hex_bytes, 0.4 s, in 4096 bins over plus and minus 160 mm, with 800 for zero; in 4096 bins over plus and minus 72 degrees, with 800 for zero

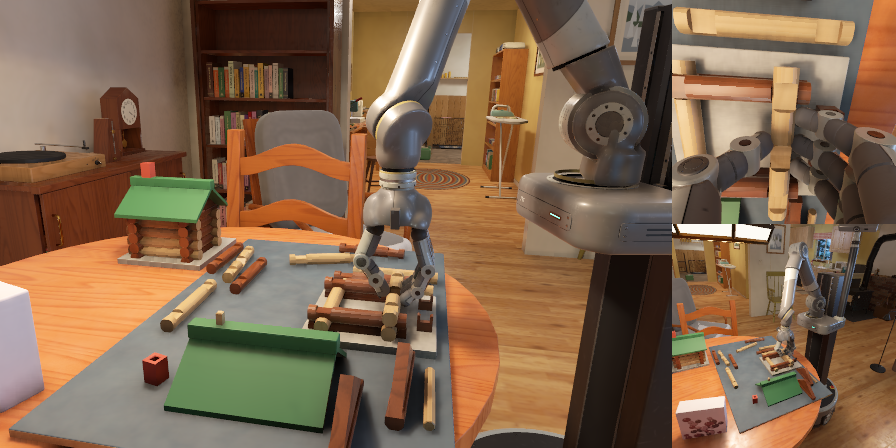R 110 327 779, 3 100 0, 98 -3 -18, 17, tips 0 -23 175, 30 18 177, 0 17 178, -30 18 177. Base. Camera 404, 0 27 96, 100 -2 0

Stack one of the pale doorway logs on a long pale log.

8037FF818800800800DAD80074983680088582480087B81C80088081B800800800
